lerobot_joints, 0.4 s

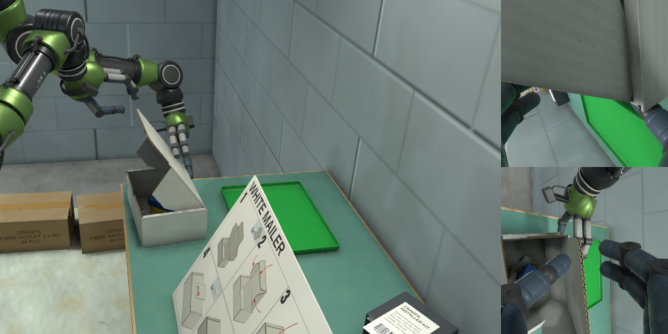R joints -54 -3 117 -2 -95 45, 420 124 1100, 78 26 -57, 60 -6 80, 26, tips 0 -22 146, 12 22 147, -12 22 147. L joints 7 19 56 27 -71 -123, 559 112 926, -11 -88 -47, 36 40 -84, 86, tips 0 52 145, 12 -51 147, -12 -51 146. Torso joints 814. Base. Camera 154 -1060 1585, 39 79 -47, 91 -42 6
{"right_j1.pos": -53.8, "right_j2.pos": -2.8, "right_j3.pos": 116.7, "right_j4.pos": -1.6, "right_j5.pos": -95.3, "right_j6.pos": 44.5, "right_grip.pos": 21, "right_thumb_x.pos": 0.0, "right_thumb_y.pos": -21.7, "right_thumb_z.pos": 145.8, "right_index_x.pos": 11.5, "right_index_y.pos": 22.0, "right_index_z.pos": 146.7, "right_middle_x.pos": -11.5, "right_middle_y.pos": 21.8, "right_middle_z.pos": 146.5, "left_j1.pos": 6.8, "left_j2.pos": 19.1, "left_j3.pos": 56.3, "left_j4.pos": 26.7, "left_j5.pos": -71.3, "left_j6.pos": -123.5, "left_grip.pos": 68, "left_thumb_x.pos": 0.0, "left_thumb_y.pos": 52.4, "left_thumb_z.pos": 145.4, "left_index_x.pos": 11.5, "left_index_y.pos": -51.2, "left_index_z.pos": 146.6, "left_middle_x.pos": -11.5, "left_middle_y.pos": -50.7, "left_middle_z.pos": 146.4, "t1.pos": 814.2, "forward.pos": 0.0, "left.pos": 0.0, "turn_left.pos": 0.0}

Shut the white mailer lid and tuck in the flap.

{"right_j1.pos": -50.5, "right_j2.pos": -1.9, "right_j3.pos": 111.5, "right_j4.pos": -0.1, "right_j5.pos": -91.1, "right_j6.pos": 41.7, "right_grip.pos": 9, "right_thumb_x.pos": 0.0, "right_thumb_y.pos": -12.7, "right_thumb_z.pos": 145.8, "right_index_x.pos": 11.5, "right_index_y.pos": 14.6, "right_index_z.pos": 146.7, "right_middle_x.pos": -11.5, "right_middle_y.pos": 14.4, "right_middle_z.pos": 146.5, "left_j1.pos": 6.8, "left_j2.pos": 19.1, "left_j3.pos": 56.3, "left_j4.pos": 26.7, "left_j5.pos": -71.3, "left_j6.pos": -123.5, "left_grip.pos": 68, "left_thumb_x.pos": 0.0, "left_thumb_y.pos": 52.0, "left_thumb_z.pos": 145.1, "left_index_x.pos": 11.5, "left_index_y.pos": -50.2, "left_index_z.pos": 146.6, "left_middle_x.pos": -11.5, "left_middle_y.pos": -50.6, "left_middle_z.pos": 146.3, "t1.pos": 814.2, "forward.pos": 0.2, "left.pos": -0.2, "turn_left.pos": 0.0}
